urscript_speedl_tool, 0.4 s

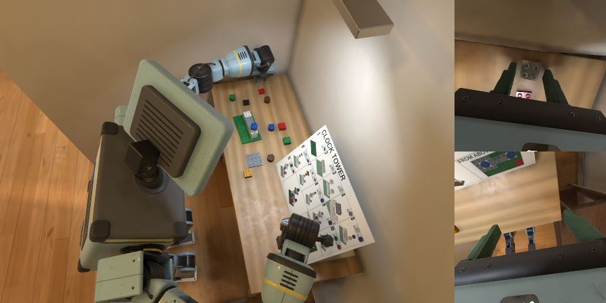R 164 912 176, 0 100 0, 13 0 -99, 110. L 140 1084 1048, -2 96 28, 100 -1 9, 46. Base. Camera 1116, -2 87 50, 100 3 0

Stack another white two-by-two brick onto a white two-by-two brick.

speedl(in_tool([0.000, 0.000, 0.000, 0.00, 0.00, 0.00]), a=5) # right
rq_move(0) # right
speedl(in_tool([-0.008, 0.000, 0.023, 0.00, 0.00, 0.00]), a=5) # left
rq_move(147) # left
set_base([0.000, 0.000, 0.000])
